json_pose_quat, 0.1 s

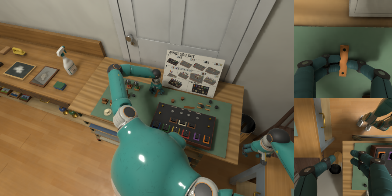R 394 -307 214, 1 0 -100, -48 88 0, 36, tips 0 -27 146, 12 26 147, -12 26 147. L 432 423 12, 0 1 -100, 40 -92 -1, 12, tips 0 16 129, 12 -13 130, -12 -13 130. Base. Camera -109 -166 1118, 34 46 -82, 72 -68 -8
{"right": {"position": [0.394, -0.307, 0.214], "rotation": [0.003, -0.247, 0.969, -0.001], "gripper": 0.036, "thumb": [0.000, -0.027, 0.146], "index": [0.012, 0.026, 0.147], "middle": [-0.012, 0.026, 0.147]}, "left": {"position": [0.432, 0.423, 0.012], "rotation": [0.003, -0.979, -0.205, -0.002], "gripper": 0.012, "thumb": [0.000, 0.016, 0.129], "index": [0.012, -0.013, 0.130], "middle": [-0.012, -0.013, 0.130]}, "base": [0.000, 0.000, 0.000]}

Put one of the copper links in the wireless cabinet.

{"left": {"position": [0.432, 0.423, 0.024], "gripper": 0.000, "thumb": [0.000, 0.013, 0.128], "index": [0.012, -0.011, 0.129], "middle": [-0.012, -0.011, 0.129]}}
